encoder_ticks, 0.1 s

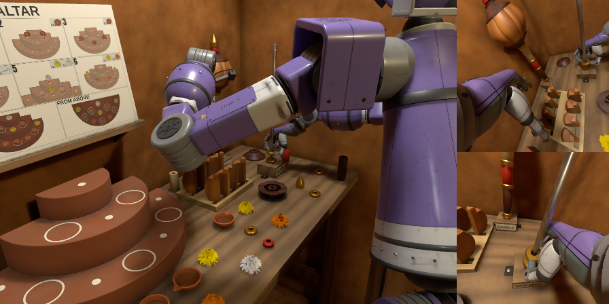R joints 83 -1 -72 48 57 -37 27, 609 152 76, -12 34 -93, 91 42 4, 18, tips 17 24 106, 17 70 107, 6 45 63, -10 43 56. L joints 29 62 15 117 60 -83 17, 456 398 262, 0 0 -100, -100 0 0, 96, tips 15 12 123, 21 -106 124, 4 -106 125, -13 -107 122. Torso joints 441. Base. Camera -549 451 562, 92 -11 -37, -12 -99 -2
2993,2037,1230,2595,2702,1622,2354,18,17,24,106,17,70,107,6,45,63,-10,43,56,2376,2757,2219,3376,2731,1103,2243,96,15,12,123,21,-106,124,4,-106,125,-13,-107,122,441,0,0,2048

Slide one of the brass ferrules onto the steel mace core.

2987,2022,1214,2552,2725,1656,2328,3,18,32,104,18,63,105,6,45,64,-10,42,56,2376,2757,2220,3377,2731,1103,2243,96,15,12,123,21,-106,124,4,-106,125,-13,-107,122,441,0,0,2048
